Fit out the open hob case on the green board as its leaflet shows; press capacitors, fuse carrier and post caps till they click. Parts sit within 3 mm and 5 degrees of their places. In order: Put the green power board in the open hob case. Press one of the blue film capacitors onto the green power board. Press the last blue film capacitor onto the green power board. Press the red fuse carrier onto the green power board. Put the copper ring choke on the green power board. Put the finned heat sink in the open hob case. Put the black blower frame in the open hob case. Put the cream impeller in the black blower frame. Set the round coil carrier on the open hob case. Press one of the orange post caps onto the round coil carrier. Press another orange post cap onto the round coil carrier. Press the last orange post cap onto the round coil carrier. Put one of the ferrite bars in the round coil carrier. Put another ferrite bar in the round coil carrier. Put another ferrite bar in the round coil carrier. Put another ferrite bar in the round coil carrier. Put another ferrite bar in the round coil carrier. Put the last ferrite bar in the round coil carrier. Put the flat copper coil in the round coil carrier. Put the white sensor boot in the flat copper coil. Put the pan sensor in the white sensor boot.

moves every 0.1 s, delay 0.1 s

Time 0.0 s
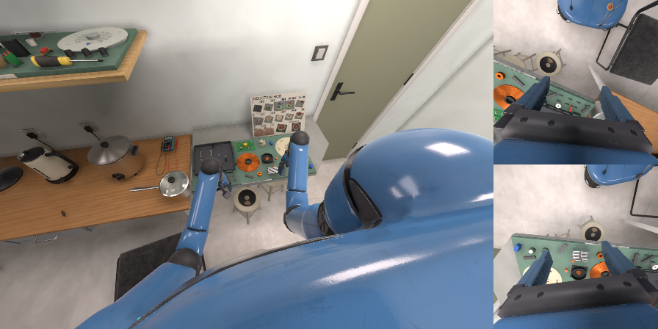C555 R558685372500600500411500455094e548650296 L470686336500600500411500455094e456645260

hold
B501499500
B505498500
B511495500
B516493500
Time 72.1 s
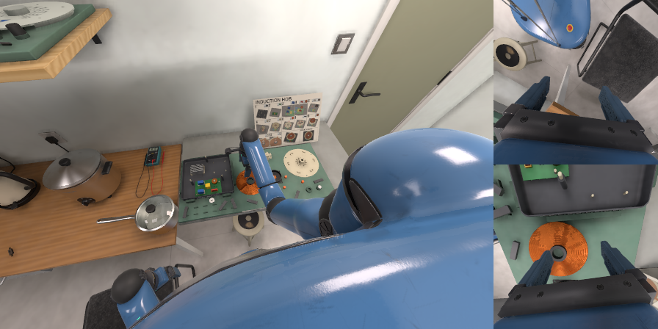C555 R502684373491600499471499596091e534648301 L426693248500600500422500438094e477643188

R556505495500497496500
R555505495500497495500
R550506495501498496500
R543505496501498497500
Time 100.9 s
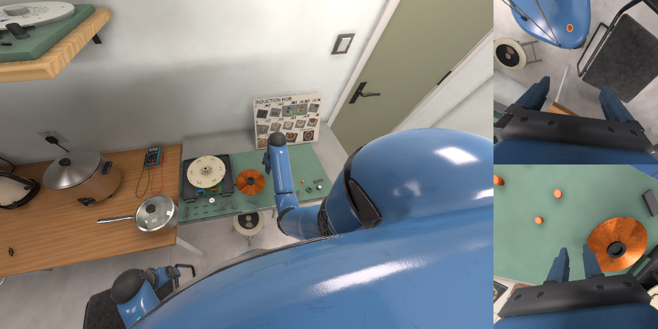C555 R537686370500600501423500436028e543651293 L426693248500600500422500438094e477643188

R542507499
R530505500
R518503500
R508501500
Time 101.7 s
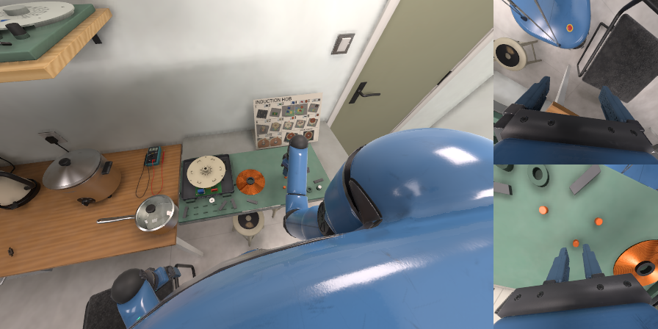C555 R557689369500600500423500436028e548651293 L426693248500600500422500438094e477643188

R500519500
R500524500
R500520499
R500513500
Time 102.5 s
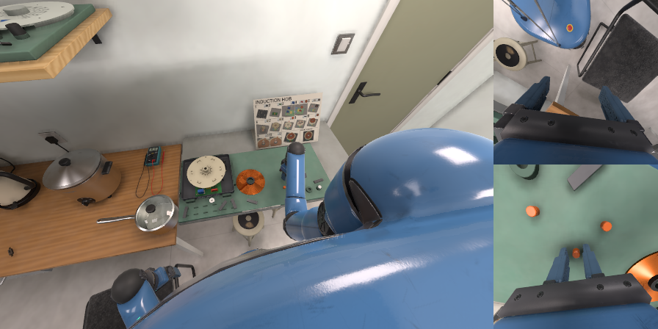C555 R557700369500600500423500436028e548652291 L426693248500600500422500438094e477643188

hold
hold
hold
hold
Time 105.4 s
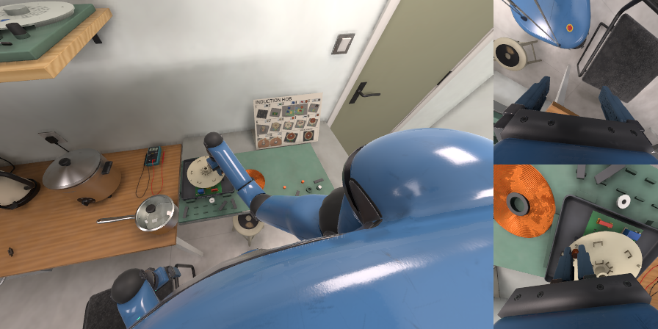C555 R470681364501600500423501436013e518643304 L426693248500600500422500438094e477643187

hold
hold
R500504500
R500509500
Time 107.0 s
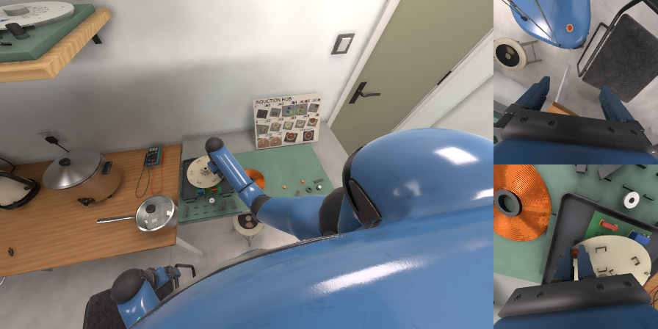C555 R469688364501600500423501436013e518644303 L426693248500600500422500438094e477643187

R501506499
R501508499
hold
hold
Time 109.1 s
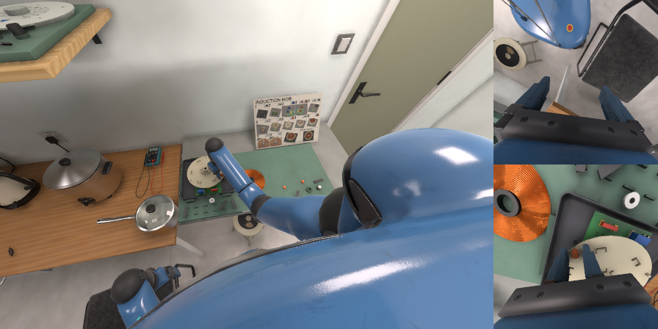C555 R469688364501600500423500436028e518644303 L426693248500600500422500438094e477643188

R500494500
R502488499
R510482499501500501500
R521481497
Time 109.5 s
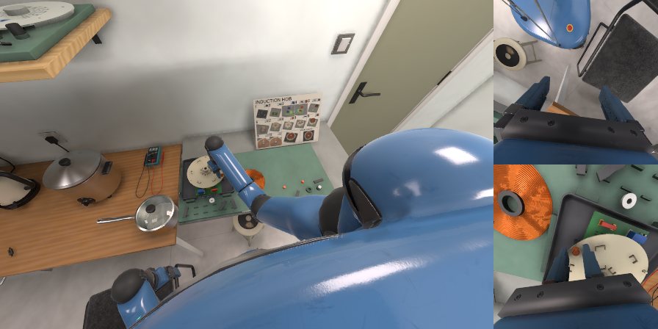C555 R470685364500600500423500436028e518643303 L426693248500600500422500438094e477643187

R535488495502500502500
R546497494503500503500
R551503493503500503500
R551505493503500502500
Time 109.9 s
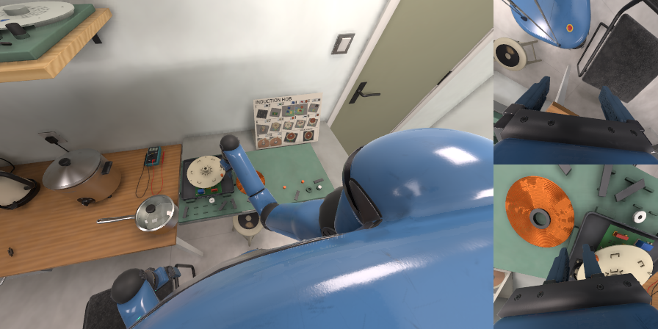C555 R487680362496600504423500436028e527648297 L426693248500600500422500438094e477643187

R550506493503500502500
R550506493503500502500
R550506494503500502500
R550506494504500502500
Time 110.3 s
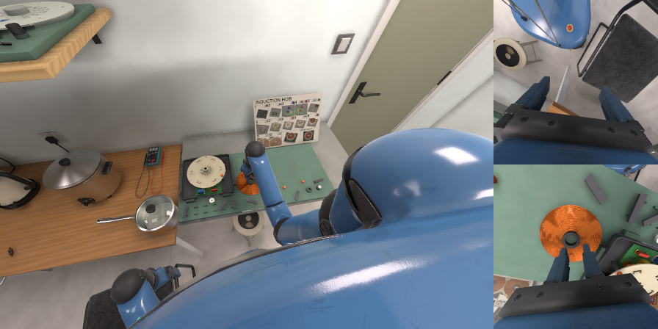C555 R509683359492599508424500436028e539653286 L426693248500600500422500438094e477643188

R550506493504500502500
R550506493503500503500
R551506493503500502500
R549505494503500502500
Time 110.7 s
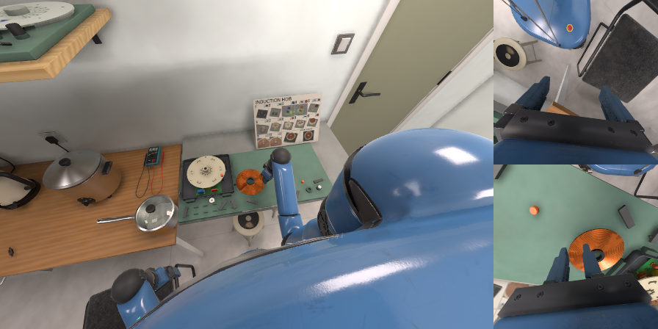C555 R531685356488598514424499435028e544654274 L426693248500600500422500438094e477643188

R544505494503500502500
R537504496503500501500
R526503497
R516502498501500500500
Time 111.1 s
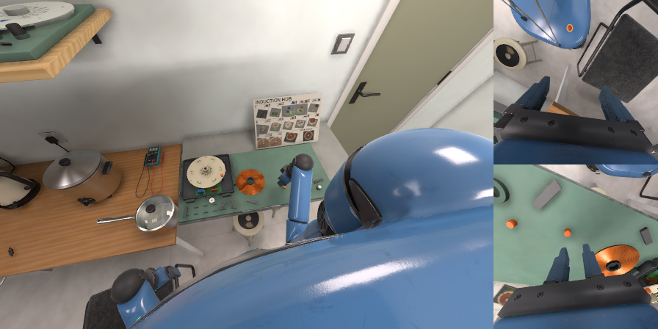C555 R549687354485597518424500435028e545654268 L426693248500600500422500438094e477643188

R508501499
hold
hold
hold
R500502500499500499500
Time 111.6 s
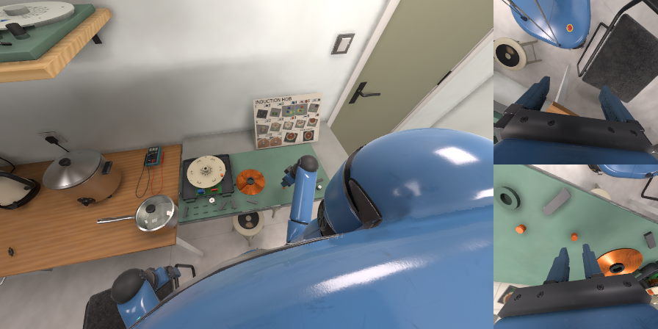C555 R552688354485597519424500435028e545654268 L426693248500600500422500438094e477643188

R500506500498500498500
R500512500496500497500
R501516500494500496500
R501518500495500496500
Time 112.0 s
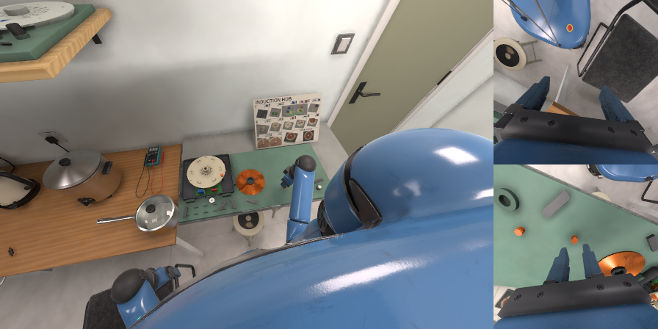C555 R552691354487598515424500435028e545654269 L426693248500600500422500438094e477643188

R501519500496500496500
R500516499
R500510499
hold
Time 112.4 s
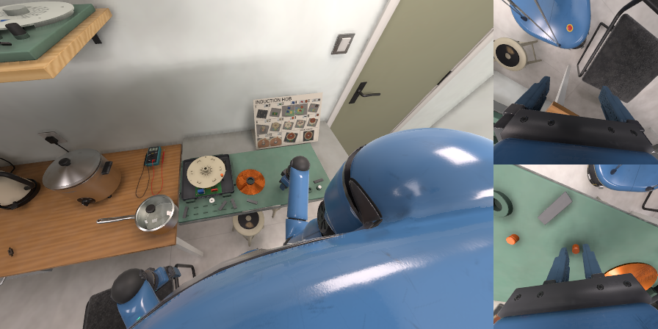C555 R552698354492599509424500435028e545654270 L426693248500600500422500438094e477643187

hold
R500500500500500500472
hold
hold
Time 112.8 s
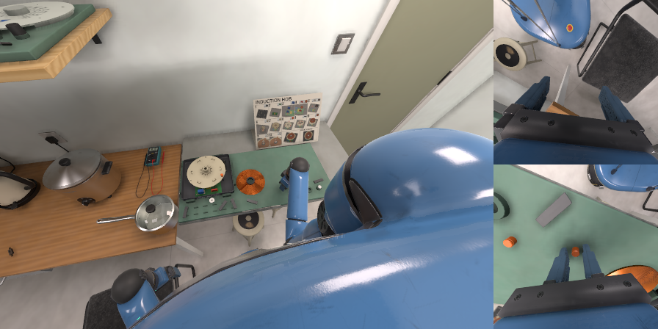C555 R553700353492599509424500435028e545654270 L426693248500600500422500438094e477643188

hold
hold
hold
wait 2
R499494500
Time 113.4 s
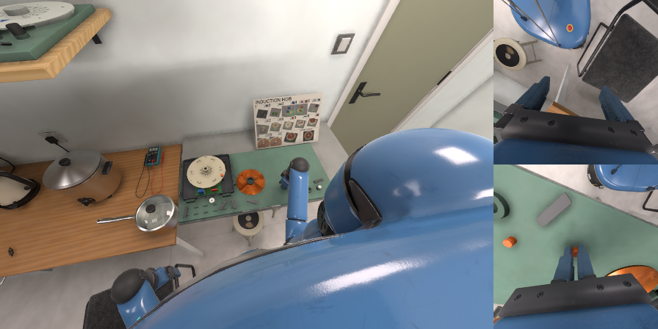C555 R552700353492599509424500435013e545654270 L426693248500600500422500438094e477643188

R496488501
R483486507
R468487513
R457489517
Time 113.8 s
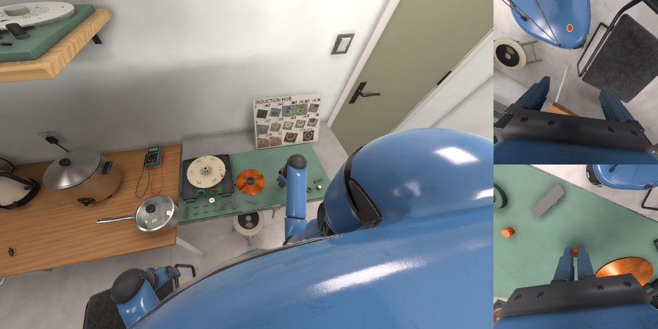C555 R547695356493599509424500435013e545654272 L426693248500600500422500438094e477643188

R451492519
R449492520
R448492521
R448492520
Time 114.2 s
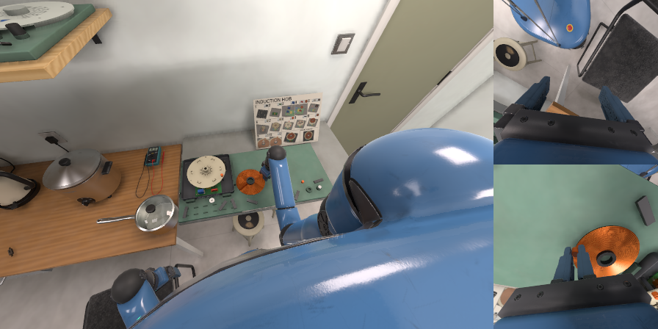C555 R526691364493599509424501435013e544654281 L426693248500600500422500438094e477643187

R449492520
R449491520
R449492520
R448492521
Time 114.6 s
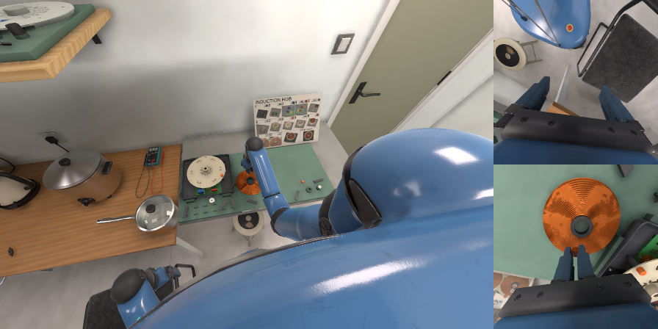C555 R503688372493599509424500435013e536651293 L426693248500600500422500438094e477643188

R449492521
R449491520
R449491520
R449491520
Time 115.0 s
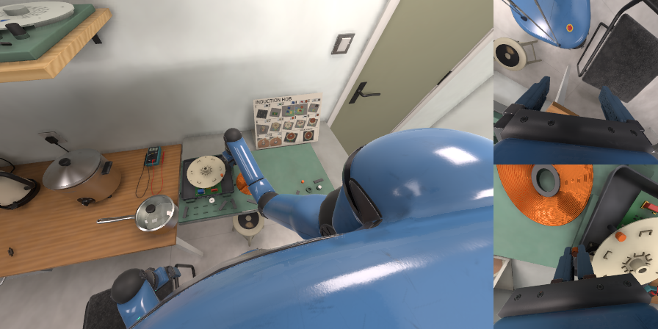C555 R480684381493599509424500435013e525644306 L426693248500600500422500438094e477643187

R449492520
R449492521
R450492521
R454493519
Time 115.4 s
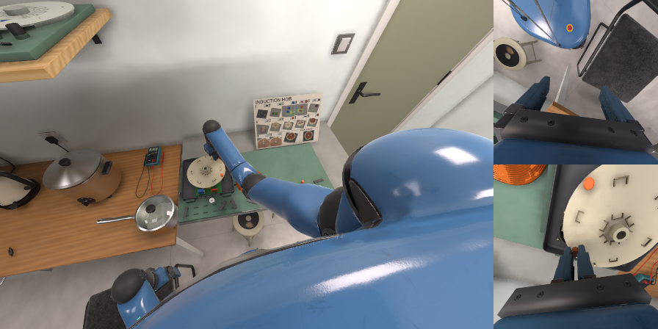C555 R458681390493599509424500435013e511632319 L426693248500600500422500438094e477643187

R461495516
R475499511
R488503505
R496504502
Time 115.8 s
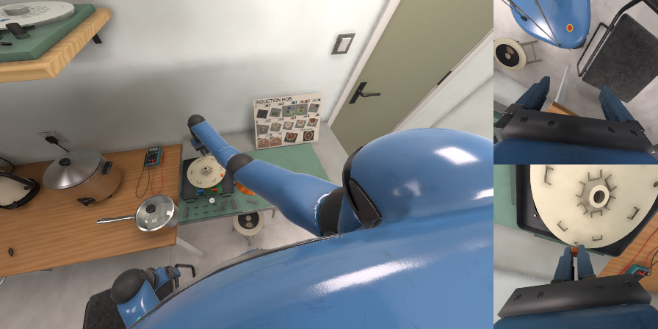C555 R444680396493599509424500435013e498615328 L426693248500600500422500438094e477643187

hold
hold
hold
R501504500
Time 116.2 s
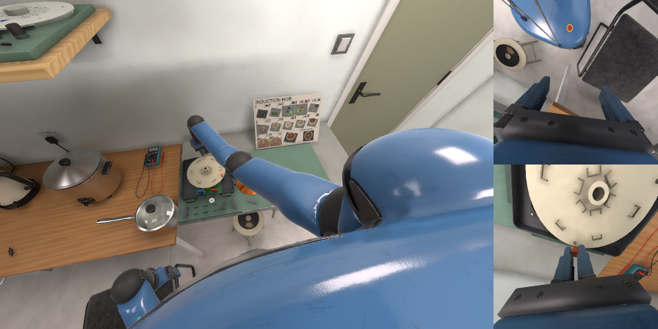C555 R443681396492599509424500435013e497613329 L426693248500600500422500438094e477643187

R501509500
R500510500
R500508500
R500506500
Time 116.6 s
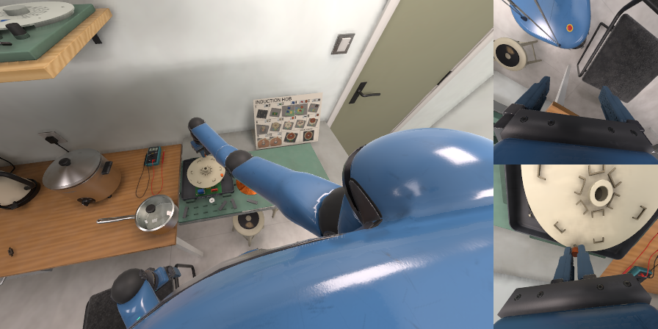C555 R443684396492599509424500435013e497612329 L426693248500600500422500438094e477643188

R500505500
hold
hold
hold
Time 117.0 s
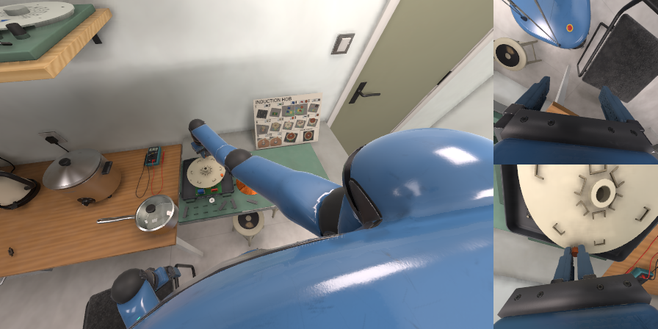C555 R443686396492599509424500435013e497611330 L426693248500600500422500438094e477643188

R500502500
R500505500
R500506500
R500505500
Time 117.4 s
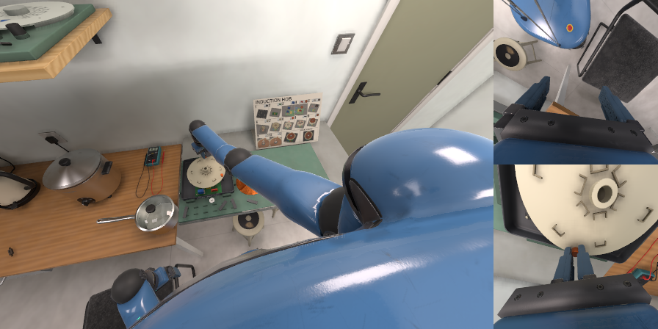C555 R443687396492599509424500435013e496610330 L426693248500600500422500438094e477643188

R501508500
R501510500
hold
hold
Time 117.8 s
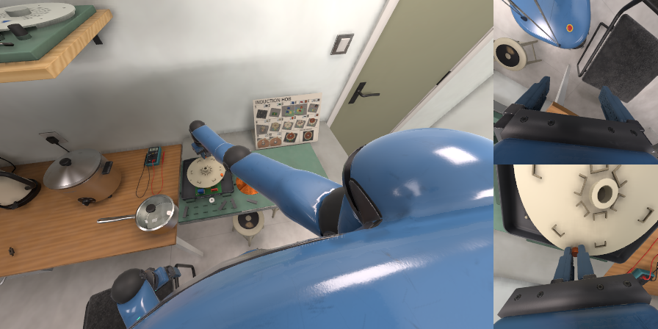C555 R442688397492599509424500435013e495608332 L426693249500600500422500438094e476644189

hold
R501506500
R501502500
R500500500
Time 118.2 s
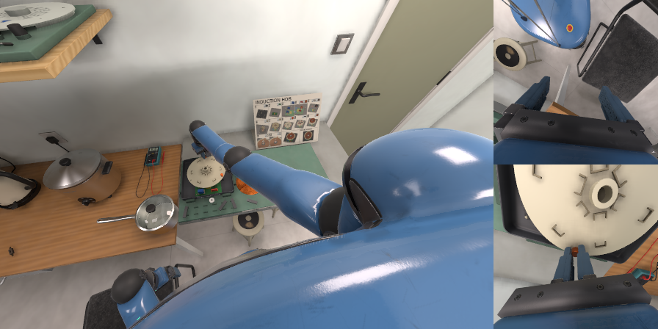C555 R442687397492599509424500435013e496609331 L426693248500600500422500438094e477643188

R500499500
hold
hold
hold
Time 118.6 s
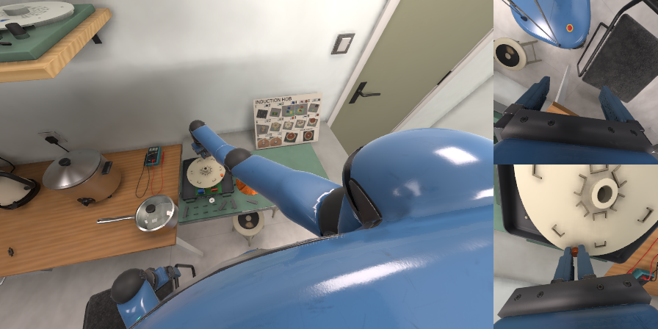C555 R443687396492599509424500435013e496610330 L426693248500600500422500438094e477643188

R500500500500501499515
hold
R500500500500500500500
hold
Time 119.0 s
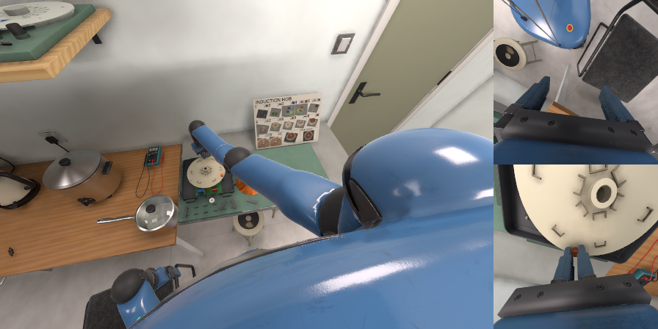C555 R443687396493599509423500436013e496609330 L426693248500600500422500438094e477643188

hold
hold
hold
hold
R500494500
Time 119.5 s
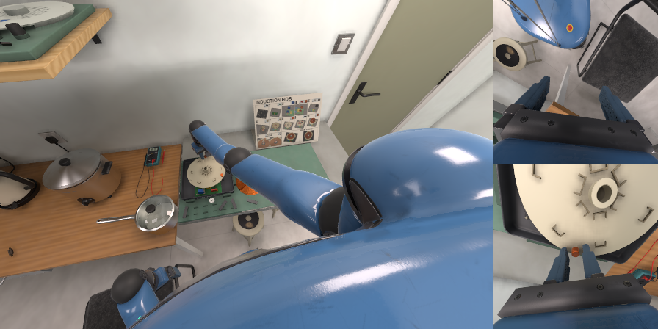C555 R443687396493599509423500436028e496610330 L426693248500600500422500438094e477643188

R502488500
R512485497
R523485494
R536490491499500499500
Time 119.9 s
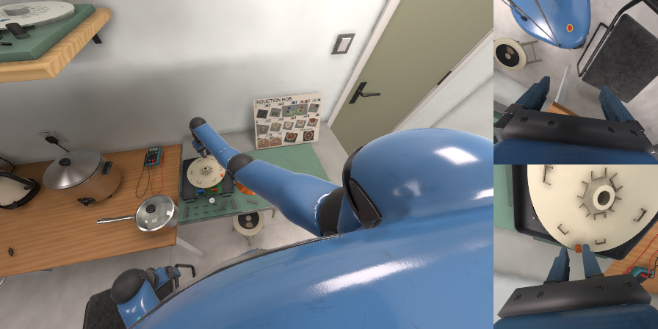C555 R446682395493599509423500436028e499615328 L426693248500600500422500438094e477643187

R547497488
R554502486499500499500
R555504486498500499500
R554504486
